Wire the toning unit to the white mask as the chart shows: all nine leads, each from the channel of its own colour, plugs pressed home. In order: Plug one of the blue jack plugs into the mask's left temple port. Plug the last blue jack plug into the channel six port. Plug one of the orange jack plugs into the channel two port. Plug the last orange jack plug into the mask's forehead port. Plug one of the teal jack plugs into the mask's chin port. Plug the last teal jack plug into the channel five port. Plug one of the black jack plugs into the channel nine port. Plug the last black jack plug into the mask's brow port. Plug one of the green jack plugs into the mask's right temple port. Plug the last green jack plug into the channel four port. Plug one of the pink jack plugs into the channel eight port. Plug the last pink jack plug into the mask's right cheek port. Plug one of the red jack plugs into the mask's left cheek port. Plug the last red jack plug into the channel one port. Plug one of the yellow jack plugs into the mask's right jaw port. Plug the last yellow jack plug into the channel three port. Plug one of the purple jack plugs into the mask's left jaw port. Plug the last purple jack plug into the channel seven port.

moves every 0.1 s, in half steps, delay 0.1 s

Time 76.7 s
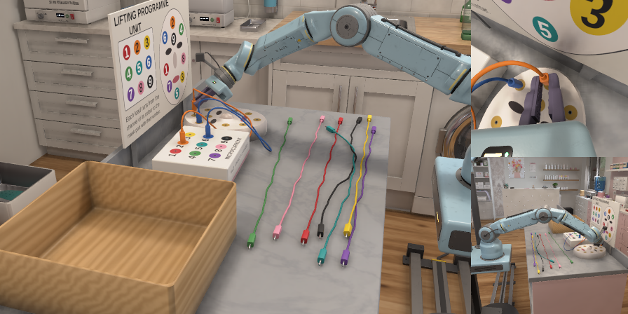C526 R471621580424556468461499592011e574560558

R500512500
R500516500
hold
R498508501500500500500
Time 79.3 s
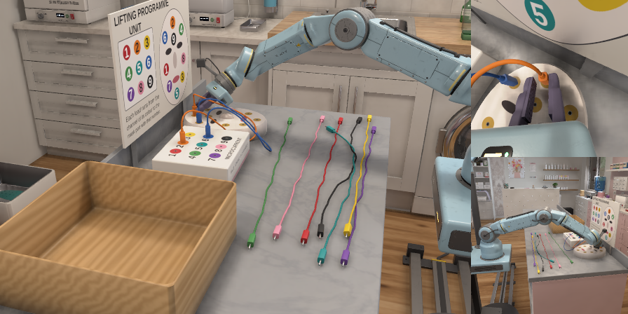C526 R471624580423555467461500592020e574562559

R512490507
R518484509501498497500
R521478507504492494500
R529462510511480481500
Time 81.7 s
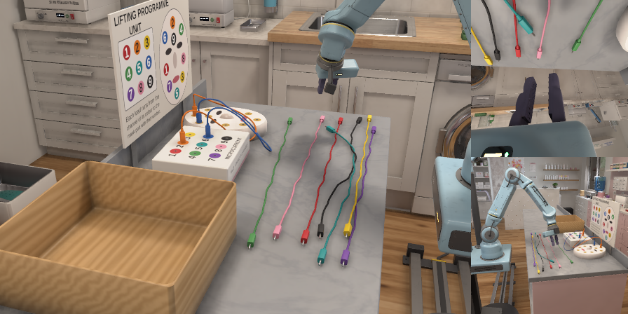C526 R563611572490589545402500480020e604505508

R523552493517482503500
R522550496515486504500
R516550496511492504500
R510546497
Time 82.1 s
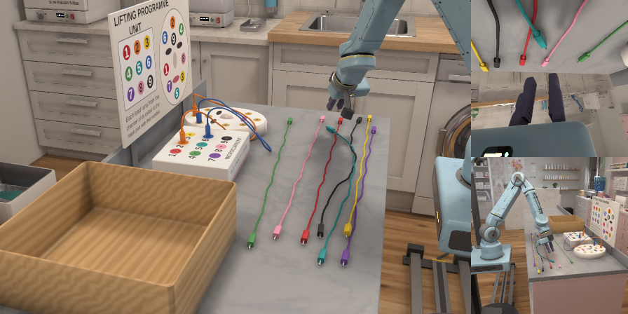C526 R568622571483583554405500469020e587517494

R504534500
R503520501
R500508500
hold
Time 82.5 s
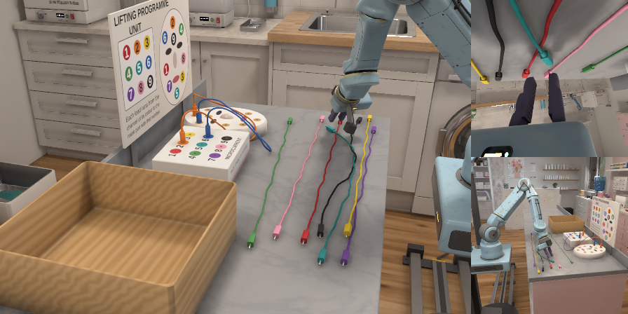C526 R569628571482582555405500469020e581522493

hold
R496508500500492500497
R491518500500486500500e478522500
R491522500500484500500e473526500
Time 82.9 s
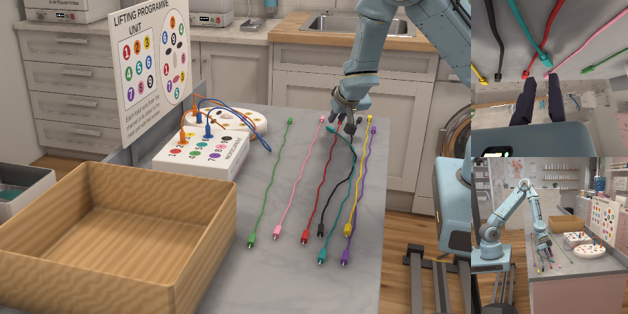C526 R568630571480582554406500465017e579524493

R494520501500484500500e477526503
R496520502500490500500
R498518501
R500514500
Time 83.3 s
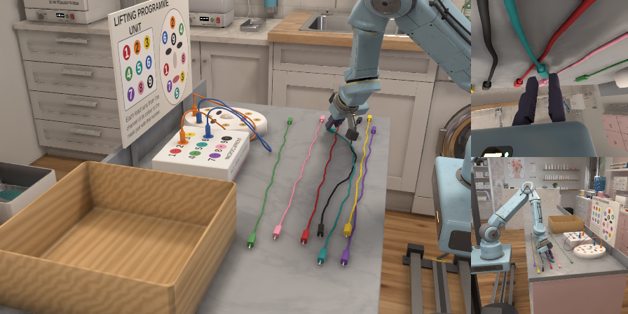C526 R567634571475582552410500457017e574529493

R500508500
R502504499
R503502501500500500483
hold
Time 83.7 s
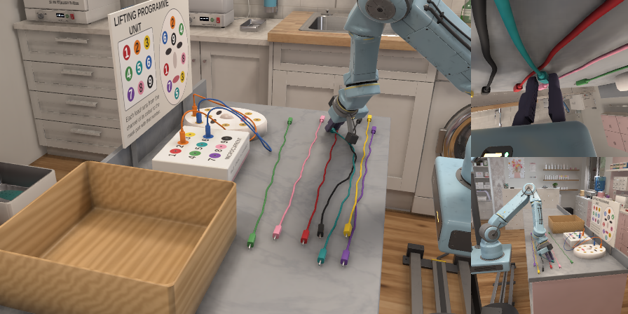C526 R567635571475582552410500457017e573531493

hold
hold
hold
R498494496497500499500
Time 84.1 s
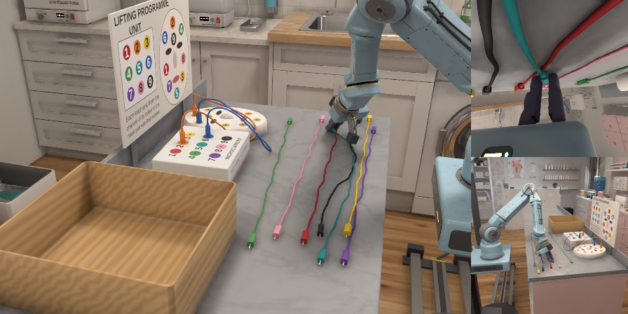C526 R567635572475582552410500457011e573531493

R499486494495502498500
R497474495489506496500
R493466495483508493500
R490462498482510491500
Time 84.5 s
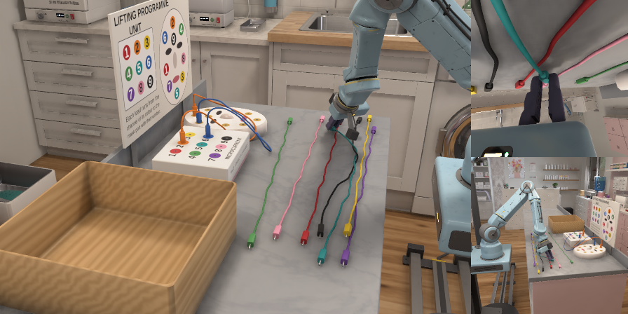C526 R567632570479585548409500460011e584519501

R489466501486508494500
R487472504489506496500
R487476504489506496500
R487476502489504496500
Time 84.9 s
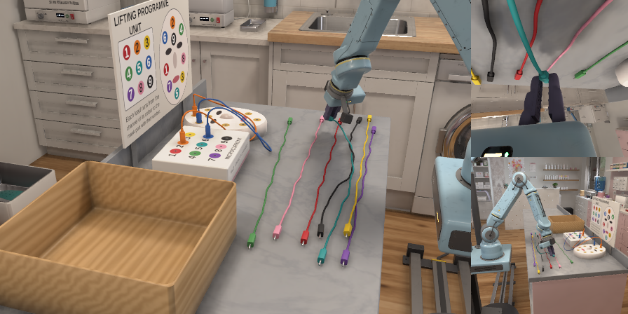C526 R564625570485591540406500465011e600509518

R487476502489504496500
R487478502489504496500
R487478502489506496500
R478468504482508495500
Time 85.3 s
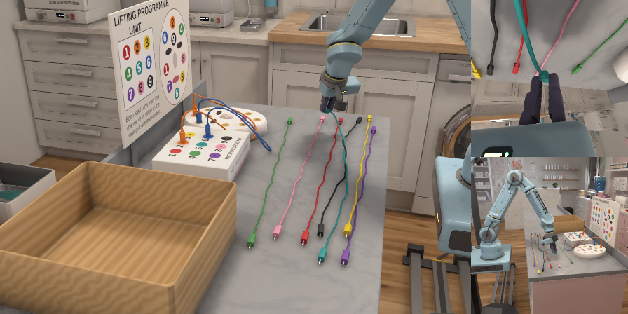C526 R561620571489594533405500469011e608506527

R465456506474510493500
R458446510469514491500
R446440513462516492500
R436440516458516492500
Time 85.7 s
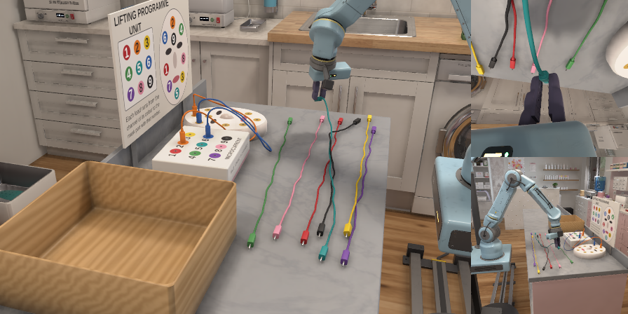C526 R554609572497599515403501478011e611508536

R431446519456516493500
R429452519454516494500
R428464522455516495500
R427476523458514496500
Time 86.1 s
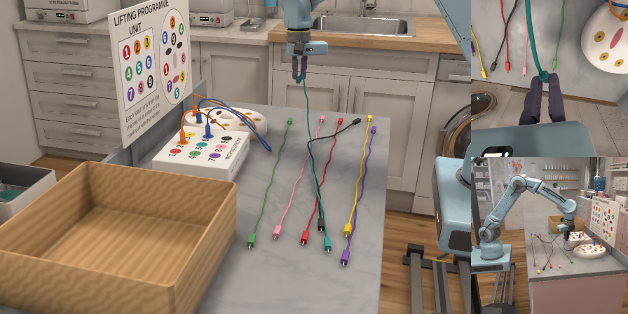C526 R539597576502598483401500489011e603519549

R429490519461512497500
R437504518464512500500
R440514519462512501500
R444528514458512501500
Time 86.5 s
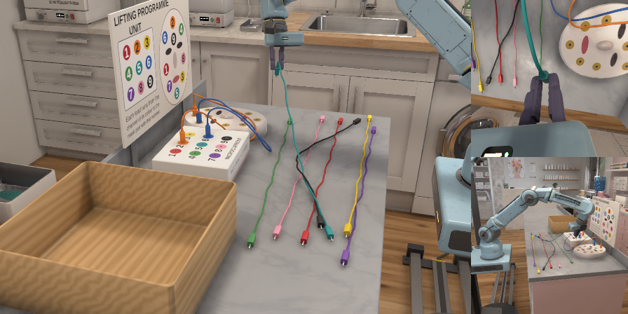C526 R525595581500589455400500499011e591539561

R452542511453514499500
R468546503449514501500
R483542497454512502500
R496530496466510503500
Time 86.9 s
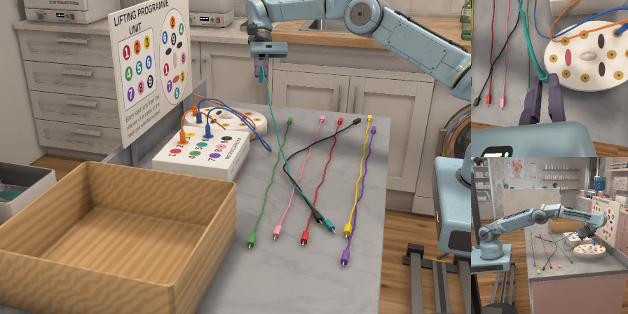C526 R516603582494568427400500508011e584563571

R498520496479506502500
hold
hold
R499500498500500500500
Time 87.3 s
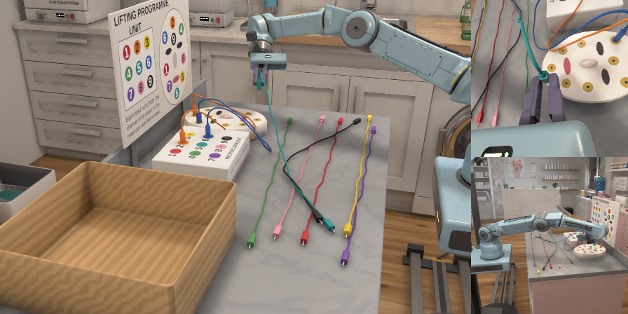C526 R516606582491558419401500512011e585567573

hold
R500502500
hold
R500502496
R503504483
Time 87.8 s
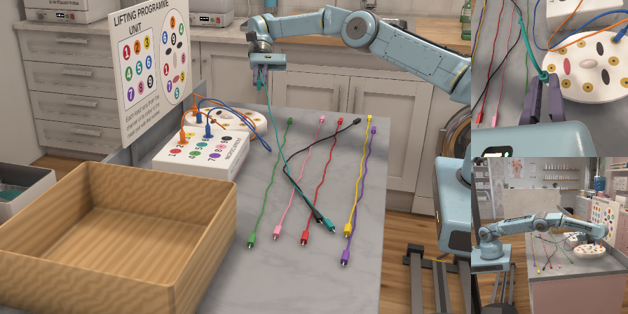C526 R516606581490558419401500512011e585566573

R505508475
R506514472498500501500
R505524473
R504534480
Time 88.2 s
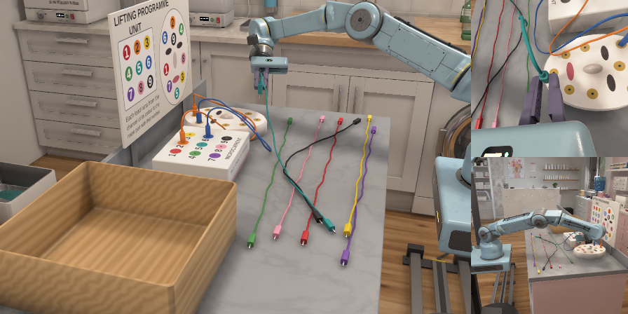C526 R517609576490557418401500512011e587560572

R502540490
R500542496
R501536497
R500528500
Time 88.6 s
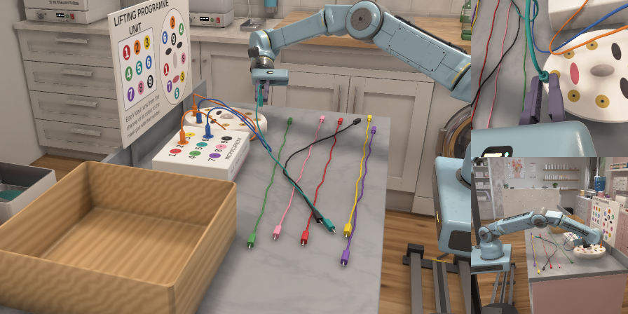C526 R517617574490557418401500512011e587562573

R500520500
R500510500
R498504496e504502504
R496502493
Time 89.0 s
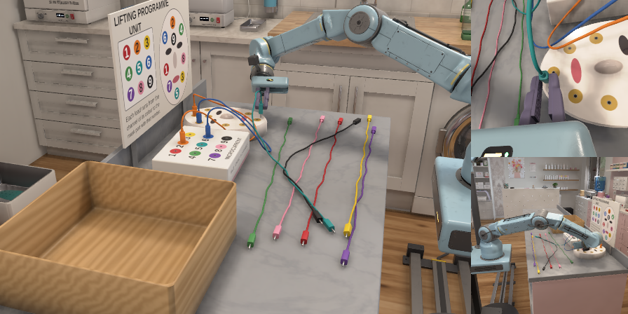C526 R517621574490557418401500512011e587563574

R496500484
R491500469
R487500460
R486500458
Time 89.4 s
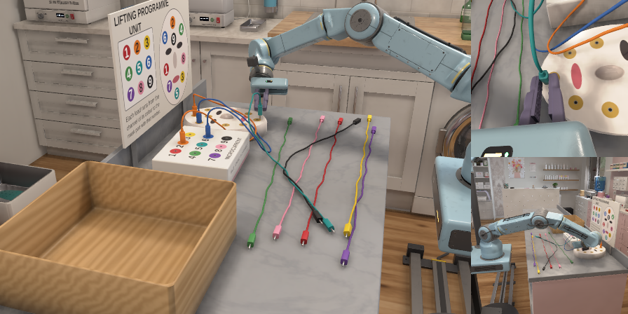C526 R516621569490557418401500512011e586561572

R489502461
R489500459
R486500458
R486500458
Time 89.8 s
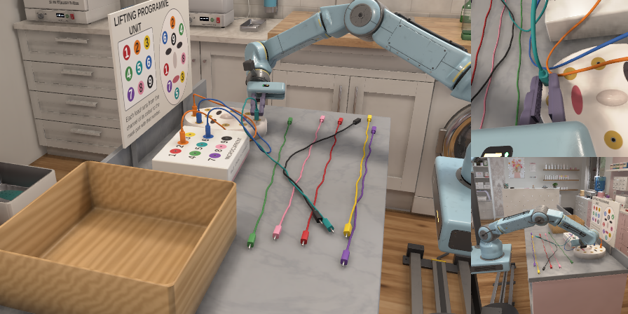C526 R513621560490557418401500512011e584557568

R492498470
R499494494
R506488517
R511476535
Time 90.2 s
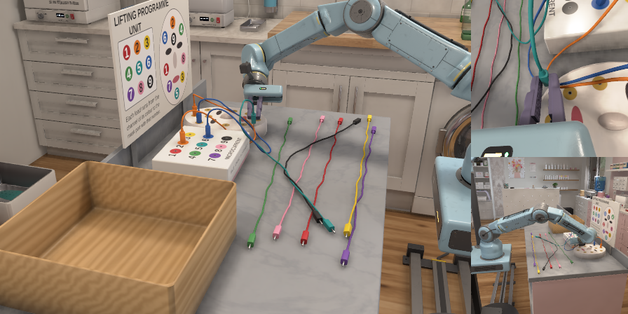C526 R512620556490557418401500512011e584555567

R511466541
R510466542
R509466540
R508466538
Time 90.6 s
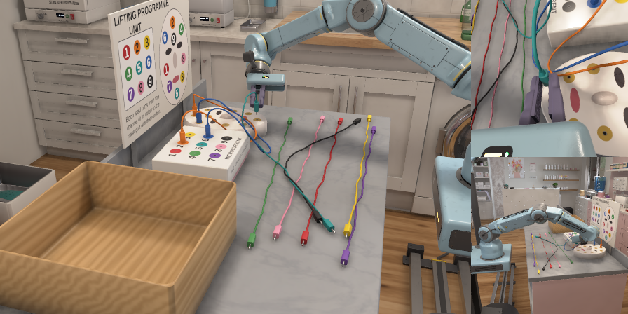C526 R514613565490557418401500512011e586556569

R507470541
R505480547
R503488552
R502490553
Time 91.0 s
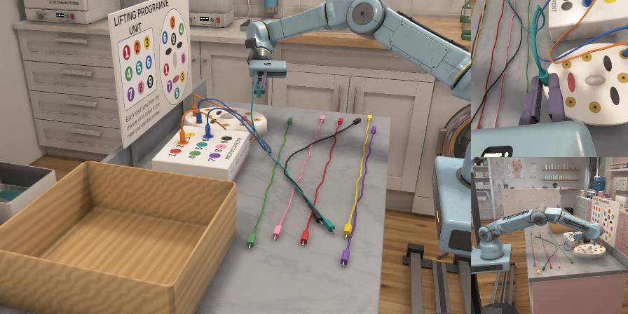C526 R515607574490557418401500512011e586561572

R502492544
R501496524
hold
hold
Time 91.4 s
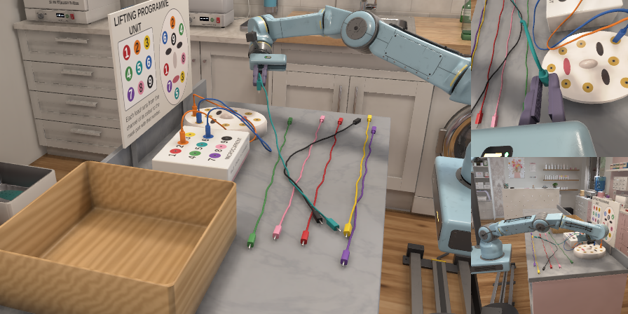C526 R516606582490557418401500512011e585568574

hold
hold
hold
hold
R497500481490500503500
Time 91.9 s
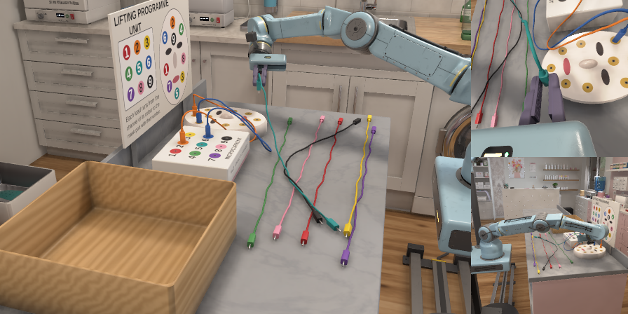C526 R515606582490557418401500512011e585568574

R497502463481500503500
R496510455477500503500
R495520458477500503500
R496532469483500502500
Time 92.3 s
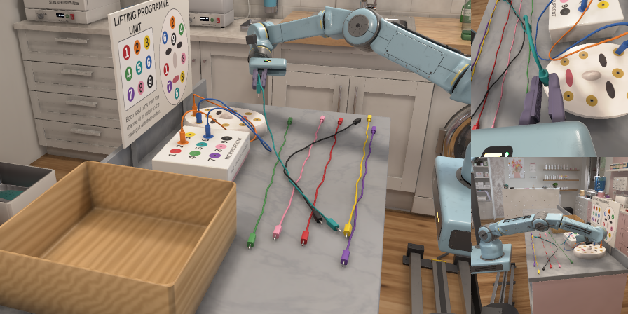C526 R515608574489545411401500512011e586567574

R499540480489500501500
R500542491
R499540498498500501500
R500532500
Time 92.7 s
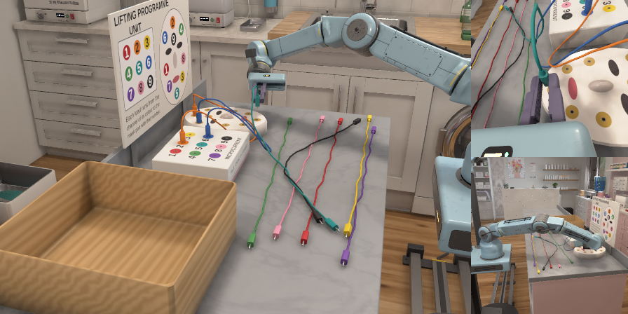C526 R514616570489539409401500512011e585571575

R500524500
R500516500
R500514500
R500512500
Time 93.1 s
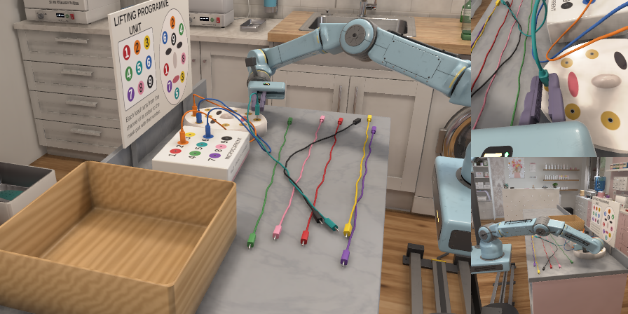C526 R514621570489538408401500512011e585573576

R500514500
hold
hold
R500506500
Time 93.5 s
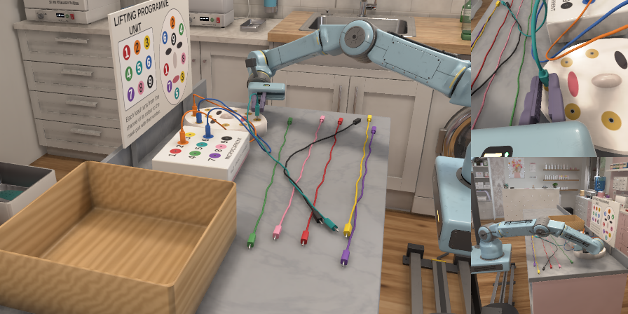C526 R514621570489537408401500512011e585574576

R501498502
R501496502
R500496504
R500502504
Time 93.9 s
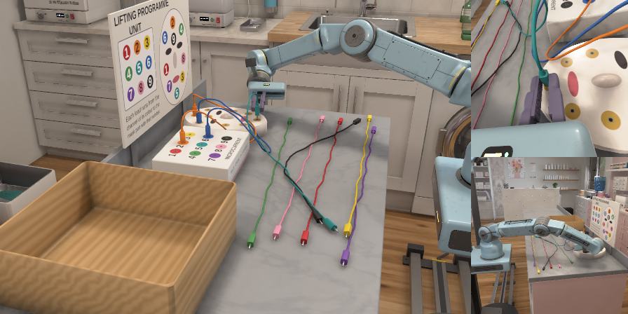C526 R514620571489539408401500512011e585573576

R501508502
R500510500
R500514500
hold
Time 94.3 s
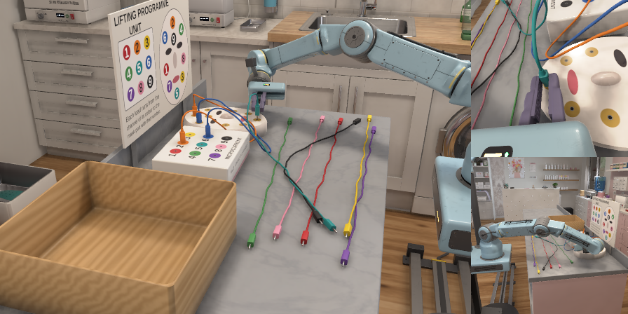C526 R514621571489538408401500512011e585574576

hold
R499504498
R499498498
R498496496
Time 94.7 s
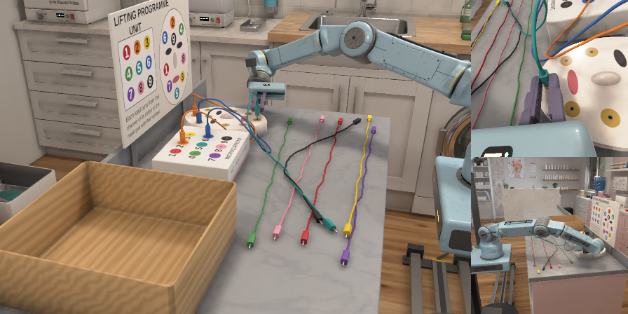C526 R514621571489538408401500512011e585574576

R496496496
R496502497
R497508499
R500510500
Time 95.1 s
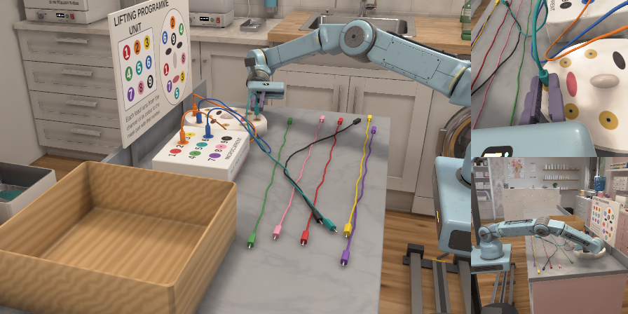C526 R514621570489539408401500512011e584574575

R500514500
hold
hold
R500506500
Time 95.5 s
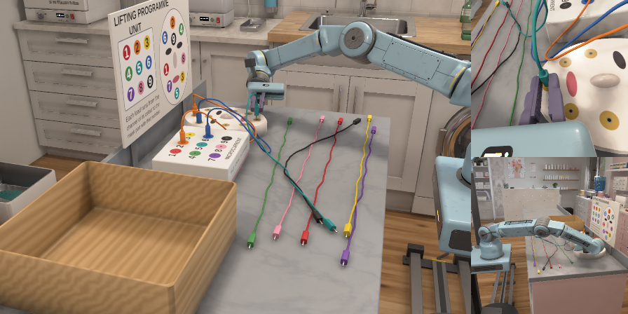C526 R514621570489538408401500512011e584575576

R500498500
R504496500
R508496498
R506502499
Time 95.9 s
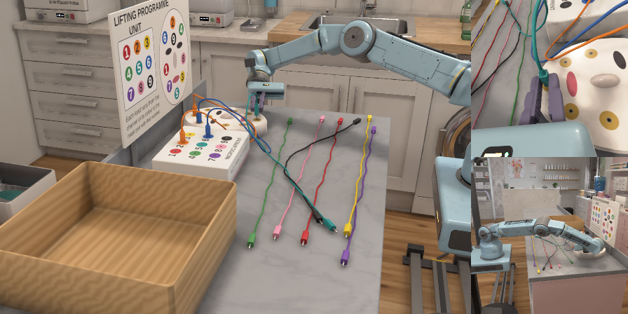C526 R514620570489539408401500512011e585572576

R503508501
R501510502
R501514502
hold
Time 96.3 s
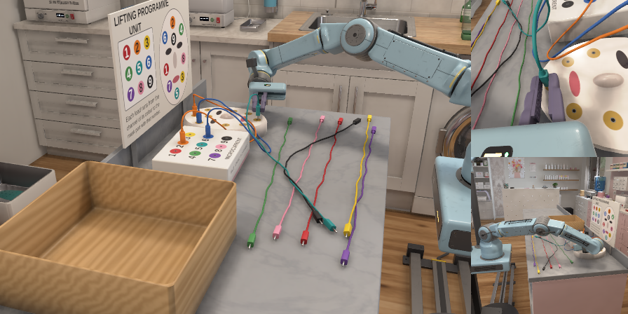C526 R515621570489538408401500512011e585573576

hold
R500506500
R500498500
R497496499
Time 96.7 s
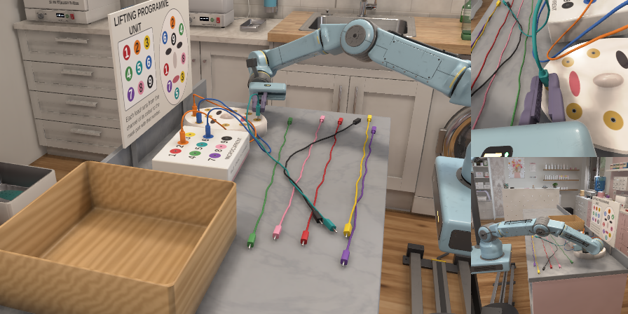C526 R515621570489538408401500512011e585573576

R496496497
R496502497
R499508498
R500512500
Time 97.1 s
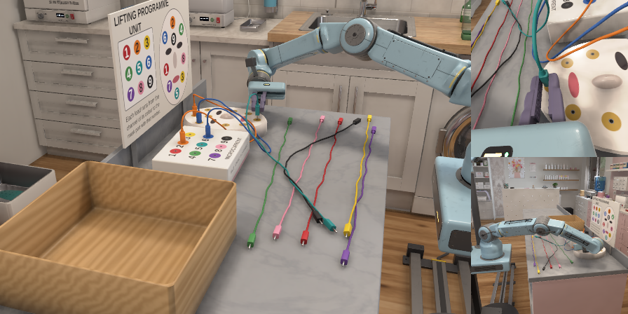C526 R514621570489539409401500512011e585573575

R500512500
R501512502
hold
hold
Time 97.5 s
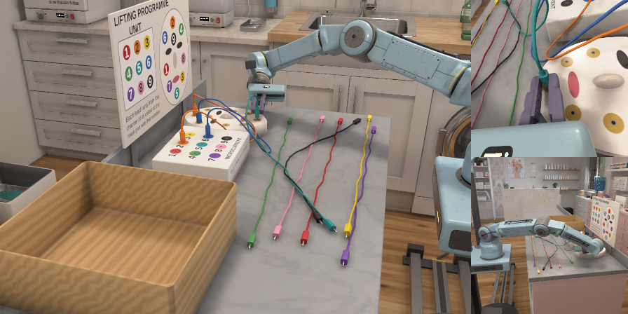C526 R514622570489538408401500512011e585574576

R501512502
R501518502
R501518502
R501524502
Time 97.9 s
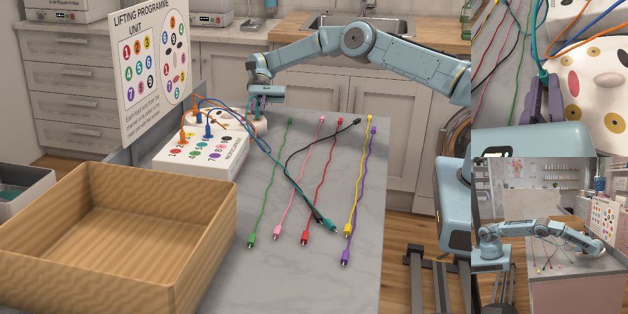C526 R514623570489537408401499512011e584575576

R500528500
R500532500
hold
R500524500
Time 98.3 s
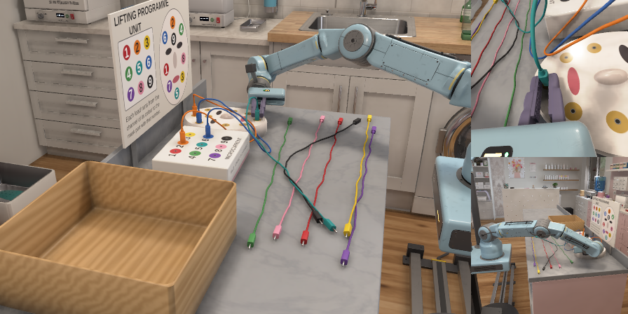C526 R514625570488537408401500512012e584577576

hold
hold
hold
R500506500
R500498500
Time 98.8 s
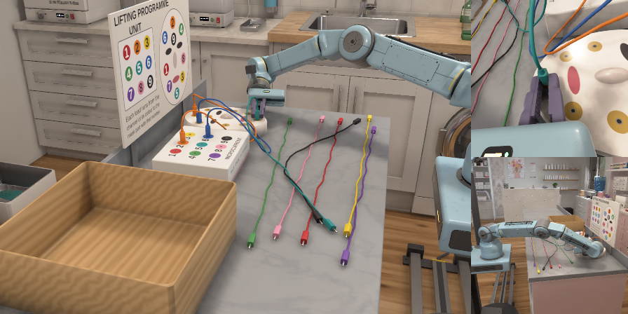C526 R514625570489537408401500512011e584577576

R500496500
hold
hold
R500498500500500500510
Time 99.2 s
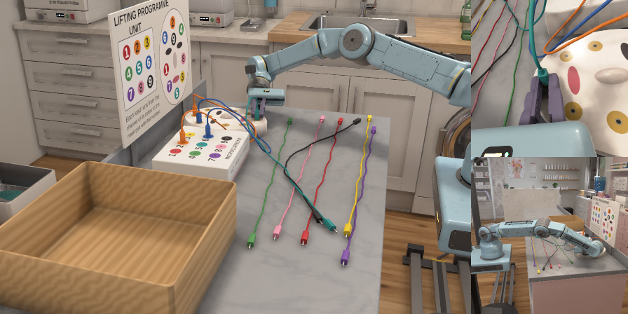C526 R514625570489539409401500512011e584576576

R500500500500500500509
R498502501
R496502502
R499496507
